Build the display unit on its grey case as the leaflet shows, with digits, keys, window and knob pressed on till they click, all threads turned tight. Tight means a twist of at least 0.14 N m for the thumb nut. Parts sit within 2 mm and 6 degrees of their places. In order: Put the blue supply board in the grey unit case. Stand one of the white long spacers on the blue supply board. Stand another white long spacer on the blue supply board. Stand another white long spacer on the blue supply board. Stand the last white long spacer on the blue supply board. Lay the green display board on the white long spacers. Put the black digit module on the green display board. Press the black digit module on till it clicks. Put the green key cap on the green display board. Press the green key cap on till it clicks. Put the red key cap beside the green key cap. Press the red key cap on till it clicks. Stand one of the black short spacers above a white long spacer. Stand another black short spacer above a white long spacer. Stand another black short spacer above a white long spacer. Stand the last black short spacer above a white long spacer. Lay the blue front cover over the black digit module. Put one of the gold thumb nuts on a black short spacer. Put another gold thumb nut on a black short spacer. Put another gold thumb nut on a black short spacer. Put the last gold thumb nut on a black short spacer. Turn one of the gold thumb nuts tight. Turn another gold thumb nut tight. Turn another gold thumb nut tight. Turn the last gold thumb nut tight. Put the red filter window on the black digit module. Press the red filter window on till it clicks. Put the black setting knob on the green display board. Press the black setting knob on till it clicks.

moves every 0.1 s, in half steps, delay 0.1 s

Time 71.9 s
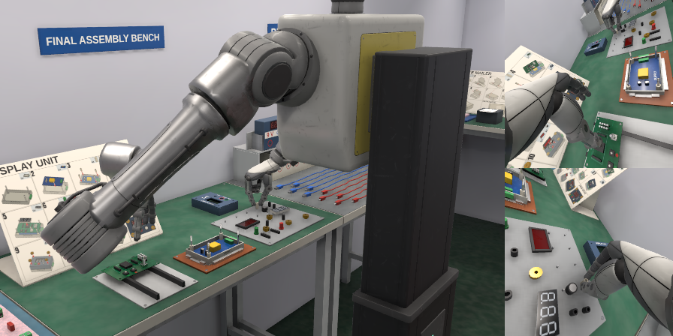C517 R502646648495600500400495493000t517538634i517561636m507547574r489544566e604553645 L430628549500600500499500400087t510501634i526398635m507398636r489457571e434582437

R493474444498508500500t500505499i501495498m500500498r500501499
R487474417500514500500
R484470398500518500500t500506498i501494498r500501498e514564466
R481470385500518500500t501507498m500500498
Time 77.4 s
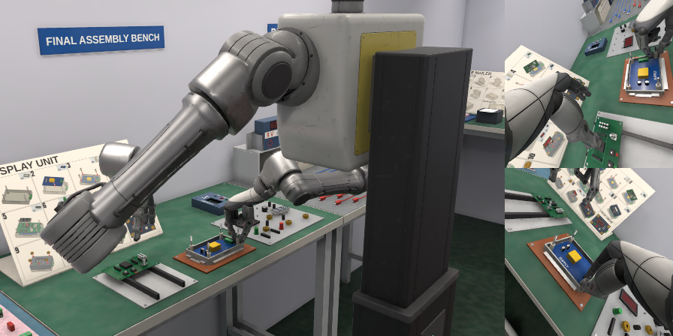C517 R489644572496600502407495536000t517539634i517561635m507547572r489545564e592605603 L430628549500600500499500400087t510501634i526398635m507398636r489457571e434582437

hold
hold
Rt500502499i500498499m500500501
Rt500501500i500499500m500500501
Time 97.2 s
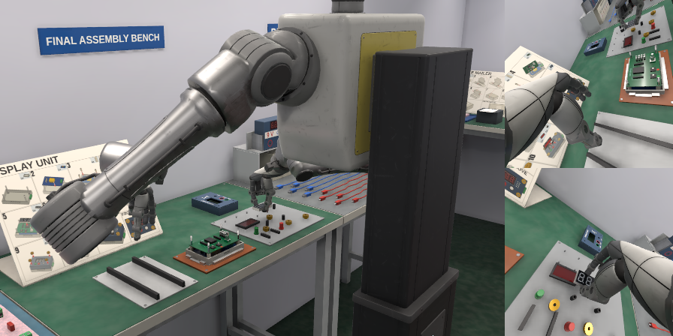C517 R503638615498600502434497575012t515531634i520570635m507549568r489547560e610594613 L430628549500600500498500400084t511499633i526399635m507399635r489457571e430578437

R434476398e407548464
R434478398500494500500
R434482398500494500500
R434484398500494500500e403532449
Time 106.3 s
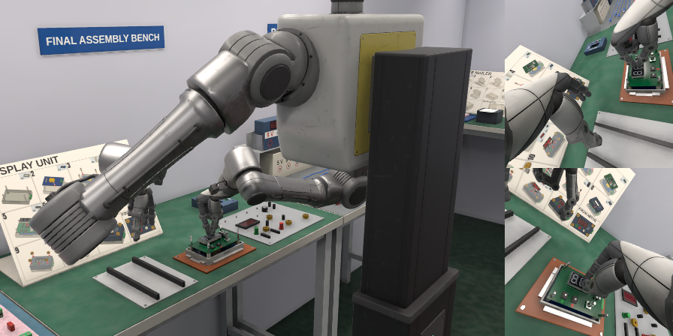C517 R470637567499600501432498573000t517542633i518558635m507547577r489544566e565612586 L430628549500600500498500400084t511499633i526399635m507399635r489457571e430578437

R539468531502474500500
R558486556502460502500i500503500e579468596
R576500578500444502500e618442631
R587508589500436502500e641414641
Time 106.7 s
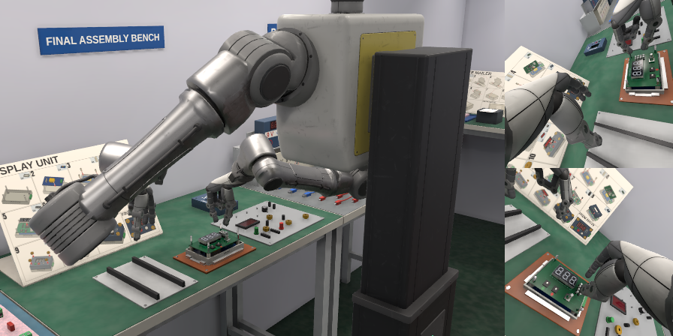C517 R479632575498600502418497557008t516533634i517568636m507547580r489543571e573609596 L430627549500600500498500400084t511499633i526399635m507399635r489457571e430578437

R589512590500436502500e642392631
R580516578500442502500e624384608
R568518564500452502500e596392583
R551520547498464502500e564418553
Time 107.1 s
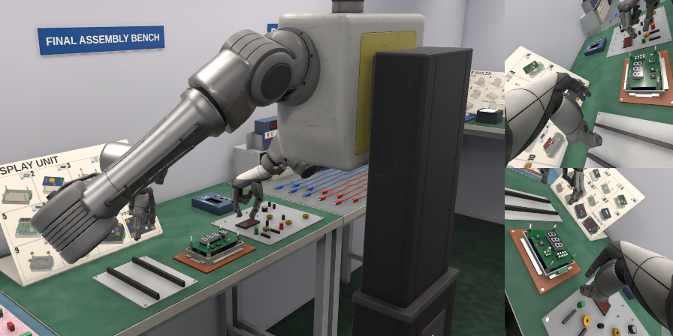C517 R497635594496600502401496513009t516533634i517568636m507547580r489543571e605584626 L430627549500600500498500400084t511499633i526399635m507399635r489457571e430578436

R531522532498478502500e538450529
R517518517498488500500
hold
hold
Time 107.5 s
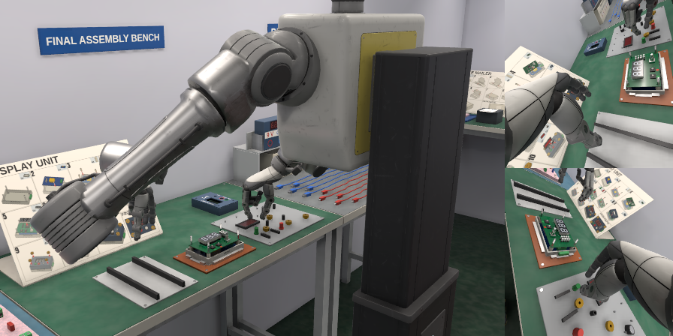C517 R501639598496600500400496502009t516533634i517568636m507547580r489543571e610577630 L430627549500600500498500400084t511499633i526399635m507399635r489457571e430578436

hold
hold
hold
R498500498
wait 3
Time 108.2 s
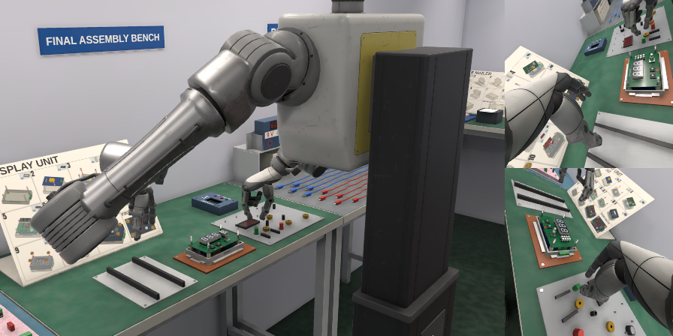C517 R501639598496600500400496502009t516533634i517568636m507547580r489543571e610577630 L430628549500600500498500400084t511499633i526399635m507399635r489457571e430578436

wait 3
R502508498
R502518498502500502500
R502530498
R502536498
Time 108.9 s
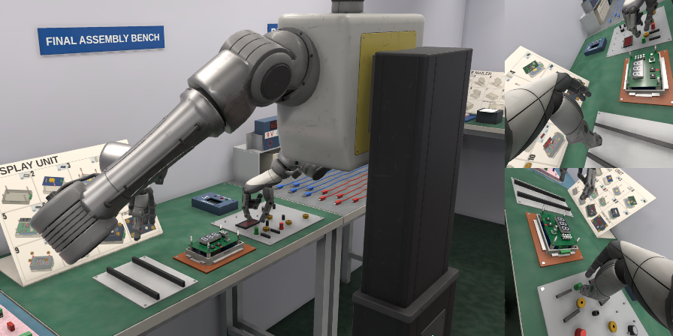C517 R501642598495600500400495502009t516533634i517568636m507547580r489543571e610579628 L430628549500600500498500400084t511499633i526399635m507399635r489457571e430578436

R502534498
R500524498t501503500i500498500
Rt501506500i500495500
R502502500i500494500
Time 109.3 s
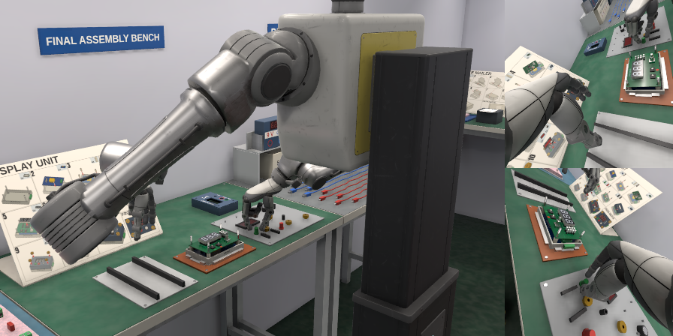C517 R501648598495600500400495502007t516534634i517567636m507547580r489543571e610582626 L430628549500600500498500400084t511499633i526399635m507399635r489457571e430578436

R502500500t501505500i501494500
Rt500504499i501495499
Rt501508497i502492497m500500497r500501497
Rt501509497i501492497r500500497
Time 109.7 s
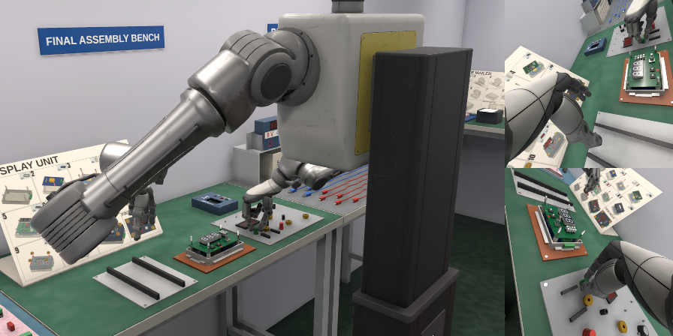C517 R501648598495600500400495502000t517539634i518562636m507547579r489543570e610582626 L430628549500600500498500400084t511499633i526399635m507399635r489457571e430578436

Rt501510497i501491497m500500496r500500497
Rt501509497m500500497r500500497
Rt501509497m500500497r500500497
Rt501509497m500500497r500501497
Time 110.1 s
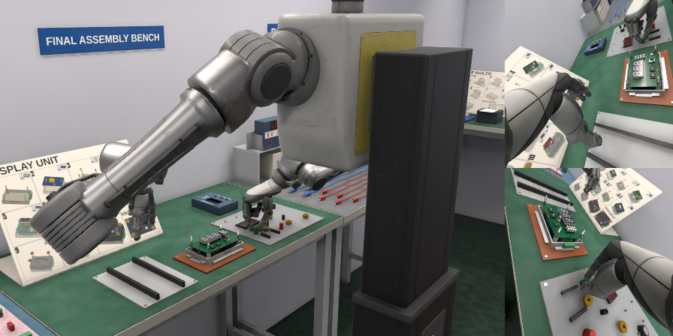C517 R501648598495600500400495502000t517539634i517562636m507547575r489544566e610582626 L430628549500600500498500400084t511499633i526399635m507399635r489457571e430578436

R502496498
R501480496t501508498m500500497r500501497
R497462491
R482446473500502500500t501508498m500500497r500501497
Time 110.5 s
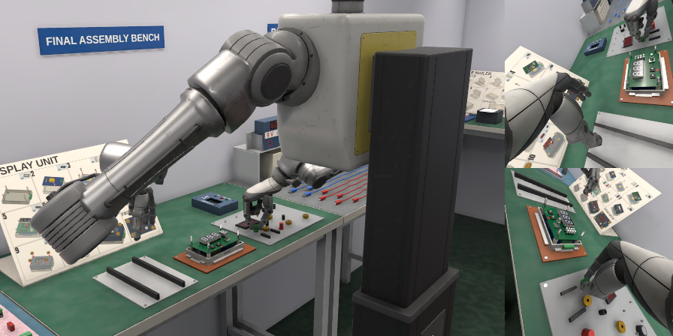C517 R501644597495600500400495502000t517539634i517562636m507547571r489545562e610581627 L430628549500600500498500400084t511499633i526399635m507399635r489457571e430578436

R468440450
R450442425500504500500t501509497m500501497r500501499e425540490
R438448407500506500500e401556475
R432456397500506500500
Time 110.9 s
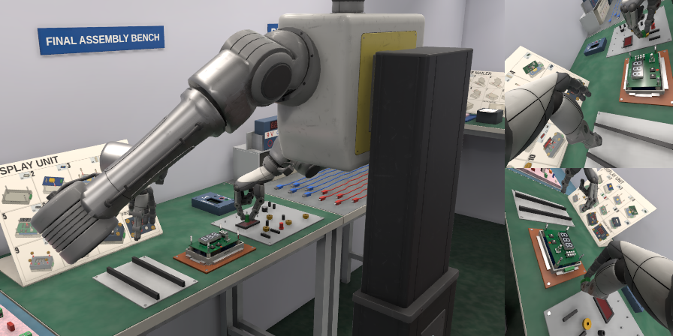C517 R493634586495600500400495504000t517539634i517562636m507548569r489546561e602585626 L430628549500600500498500400084t511499633i526399635m507399635r489457571e430578437

R432466395500506500500
R434480398500506498500
R439492405500506500500e395548434
R454510425
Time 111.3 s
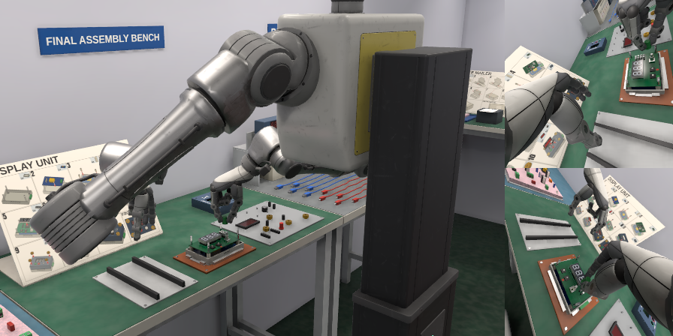C517 R479629565496600501401496509000t517539634i517562636m507548568r489546561e579598615 L430628549500600500498500400084t511499633i526399635m507399635r489457571e430578437

R470526450500502502500
R486538475
R497542491
R502526500
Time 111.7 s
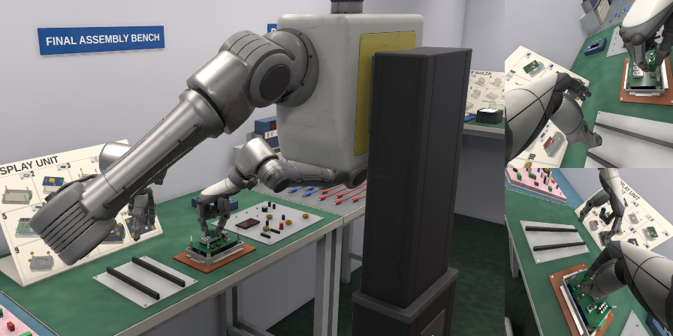C517 R473636556495600501401495511000t517539634i517562636m507548568r489546561e570605605 L430628549500600500498500400084t511499633i526399635m507399635r489457571e430578436

R504510501500500500500
hold
hold
hold
hold
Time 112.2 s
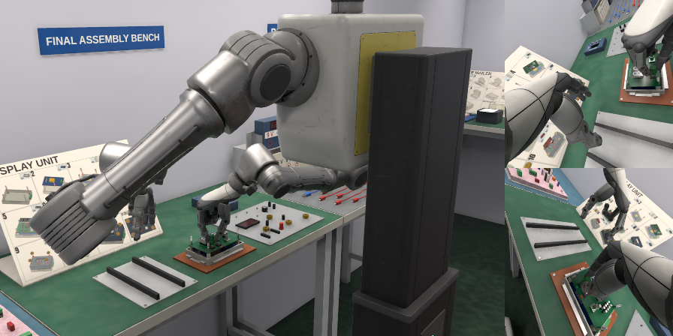C517 R473637556495600501401495511000t517539634i517562636m507548568r489546561e570605604 L430628549500600500498500400084t511499633i526399635m507399635r489457571e430578436

R504498501
R504498503
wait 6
R502500498
R502502498
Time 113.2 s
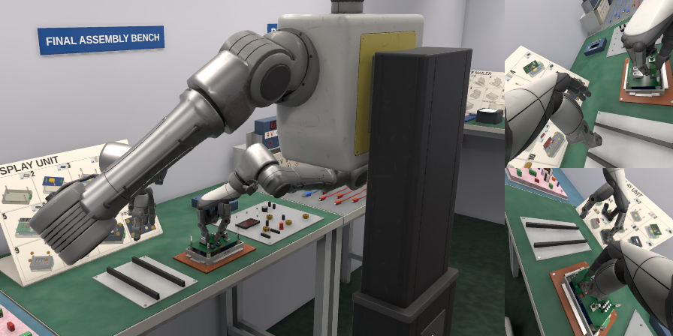C517 R473637556495600501401495511000t517539634i517562636m507548568r489546561e571605605 L430628549500600500498500400084t511499633i526399635m507399635r489457571e430578436

R502506500
R502508500
R504510501
R504508501
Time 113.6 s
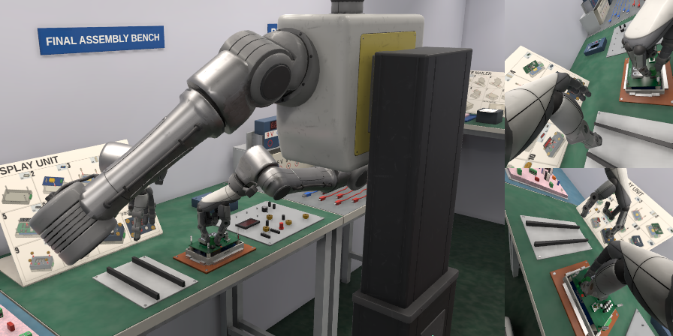C517 R473639556495600501401495511000t517539634i517562636m507548568r489546561e571605604 L430628549500600500498500400084t511499633i526399635m507399635r489457571e430578436

R502506500
hold
hold
hold
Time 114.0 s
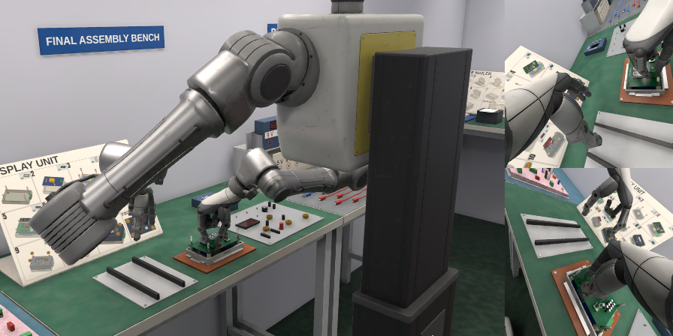C517 R473640556495600501401495511000t517539634i517562636m507548568r489546561e572605604 L430628549500600500498500400084t511499633i526399635m507399635r489457571e430578436

Rt501504499i501495499
Rt500501500i500499500
Rt500499500i500501500
hold
Rt500499500i500501500
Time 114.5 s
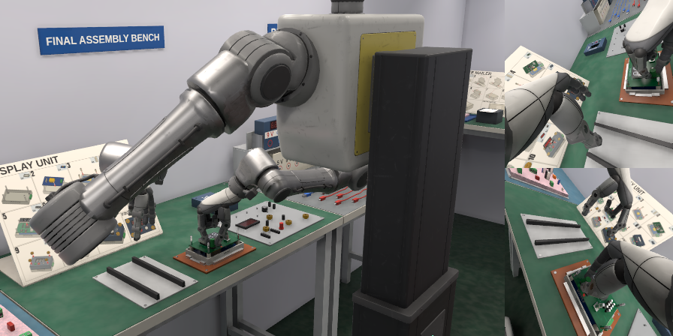C517 R473640556495600501401495511002t516538634i517564636m507548568r489546561e572605604 L430628549500600500498500400084t511499633i526399635m507399635r489457571e430578436

Rt500499500
Rt500498500i500502500
hold
Rm500499503r500499503
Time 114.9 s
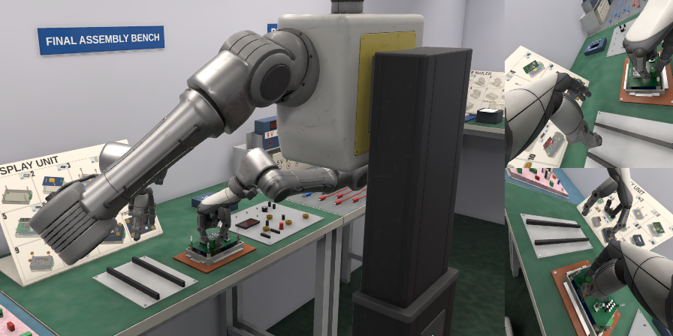C517 R473640556495600501401495511005t516536634i517565636m507548568r489546561e572605604 L430628549500600500498500400084t511499633i526399635m507399635r489457571e430578436

Rm500500505r500499506
R502492500t500499500m500497506r500498507
R502482500m499499507r500499506
R502472500r500499504
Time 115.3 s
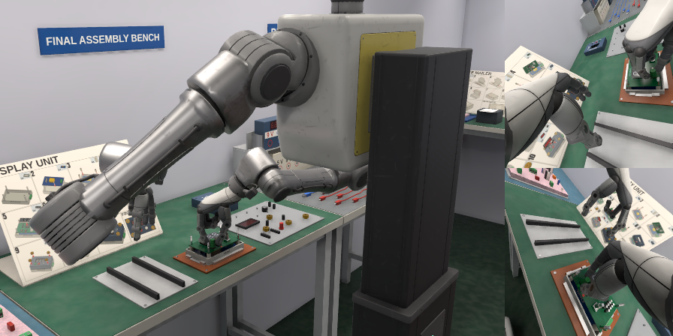C517 R473639557495600501401495511005t516535634i517566636m507546575r489544568e571605604 L430628549500600500498500400084t511499633i526399635m507399635r489457571e430578436

R502468498m500501504r500500503e488492510
R504476501t501503500i500495499m500501503e488492510
R502488502t501505500i500493499
Ri500494500
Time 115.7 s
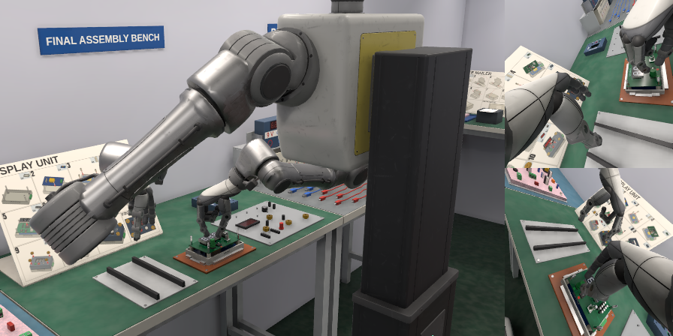C517 R473634557495600501401495511001t516537634i517562635m507547579r489544571e569604606 L430628549500600500498500400084t511499633i526399635m507399635r489457571e430578436

Rt500504500i500496500m500500501
R504502501t501504500i501495500
R504508501t501504500
R502512500t501504500
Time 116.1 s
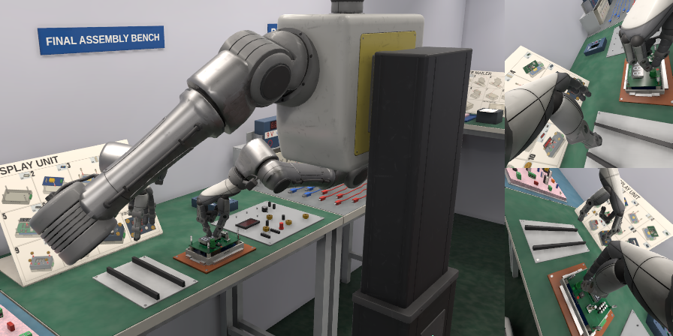C517 R473634557495600501401495511000t517542634i518557636m507547580r489544571e569604606 L430628549500600500498500400084t511499633i526399635m507399635r489457571e430578436

R502514500
R502514498t501507497i501492497m500500499r500500499
R504516501t502517493i503481492m500500497r500500497
R504520501t503526488i505472486m500500496
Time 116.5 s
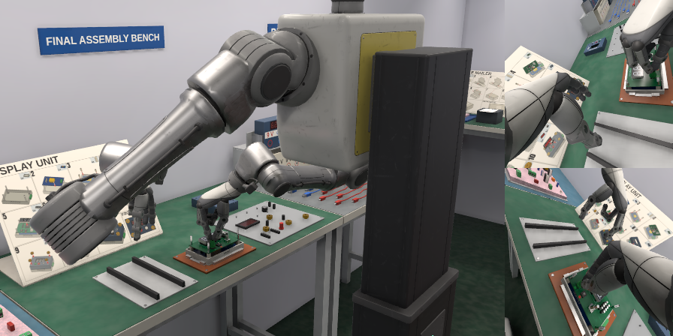C517 R473637557495600501401495511000t517543634i518556635m507547580r489544571e570604605 L430628549500600500498500400084t511499633i526399635m507399635r489457571e430578436

R504522501t503527488i505472486r500500497
Rt503527488m500500497r500500497
R504524501t503527488m500500497r500500497
Rt503527488m500500497r500501497
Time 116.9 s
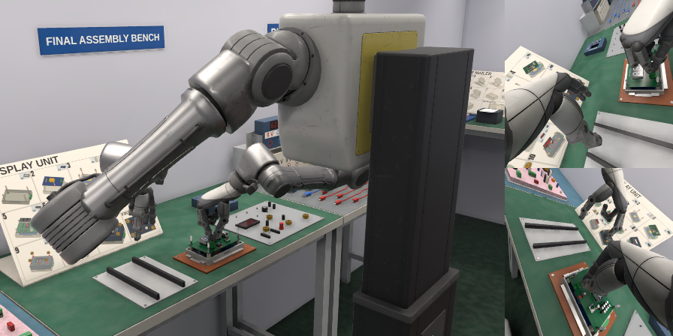C517 R473637557494600501401494511000t517544634i518554635m507547575r489544566e571604605 L431628549500600500498500400084t511499633i526399635m507399635r489457571e430578437

Rt503527488m500500497r500501497
Rt503527488m500500497r500501497
R504514501t502524489i504477488r500500499
R504500501t501510495i502491495m500500503r500499503
